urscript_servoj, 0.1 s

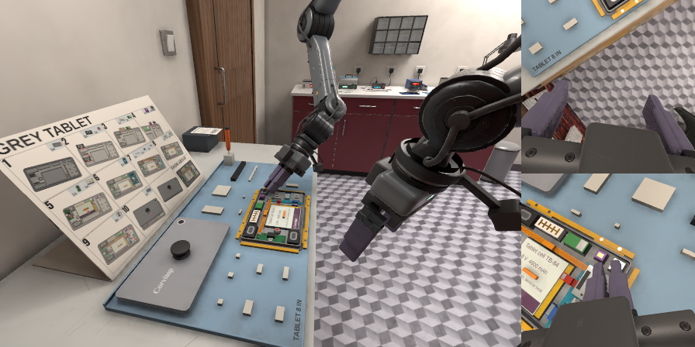R joints 24 30 -118 80 43 -28 57, 275 -84 37, 61 38 -70, 53 -84 0, 8. L joints -57 20 -3 122 -24 -46 -12, 110 214 137, 18 -21 -96, -77 -64 0, 94. Torso joints 727. Base. Camera 254 511 395, 7 -88 -47, -100 -8 -1
servoj([0.4204, 0.5218, -2.0657, 1.3901, 0.7509, -0.4846, 0.9926]) # right
rq_move(232) # right
servoj([-0.9975, 0.3409, -0.0549, 2.1258, -0.4118, -0.8066, -0.2036]) # left
rq_move(1) # left
set_torso([0.727])
set_base([0.000, 0.000, 0.0000])

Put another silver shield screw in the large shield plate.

servoj([0.4200, 0.5310, -2.0690, 1.4057, 0.7577, -0.4884, 0.9841]) # right
rq_move(230) # right
servoj([-0.9981, 0.3404, -0.0557, 2.1260, -0.4105, -0.8067, -0.2047]) # left
set_base([0.000, 0.000, -0.0001])
